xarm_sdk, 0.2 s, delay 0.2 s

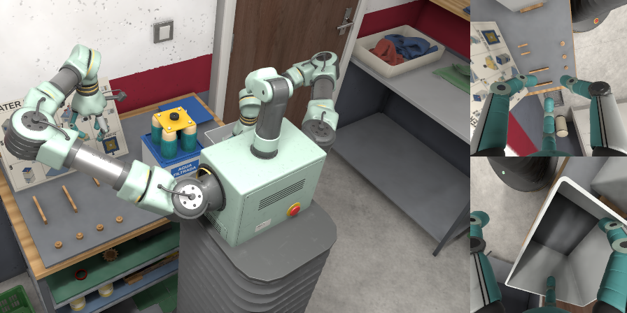R 341 -225 936, 0 0 -100, 100 -3 0, 142, tips 0 -98 136, 73 48 141, -73 49 141. L 456 272 1154, 0 1 -100, -97 -25 0, 43, tips 0 30 146, 25 -15 146, -26 -14 146. Base. Camera -560 614 2065, 54 -49 -68, -58 -81 11
right.set_servo_cartesian([341.4, -224.6, 936.1, -179.9, -0.3, 88.2])
right.set_gripper_position(850)
right.move_thumb(0.0, -98.0, 136.1)
right.move_index(73.0, 47.8, 141.2)
right.move_middle(-73.3, 48.7, 140.6)
left.set_servo_cartesian([455.6, 271.7, 1153.9, -179.9, 0.4, -75.4])
left.set_gripper_position(258)
left.move_thumb(0.0, 29.7, 146.4)
left.move_index(25.5, -14.8, 146.2)
left.move_middle(-25.9, -14.3, 146.5)
base.move(0.0, 0.0, 0.0)

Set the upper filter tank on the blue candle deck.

right.set_servo_cartesian([341.4, -224.7, 978.0, -180.1, -0.3, 88.2])
right.move_thumb(0.0, -98.5, 135.9)
right.move_index(104.3, 56.4, 118.8)
right.move_middle(-104.1, 57.0, 119.5)
left.set_servo_cartesian([455.6, 271.9, 1153.9, -179.9, 0.3, -75.4])
left.set_gripper_position(260)
left.move_thumb(0.0, 30.2, 146.7)
left.move_index(25.1, -15.0, 146.4)
left.move_middle(-26.1, -14.0, 146.6)
base.move(0.0, 0.1, 0.0)
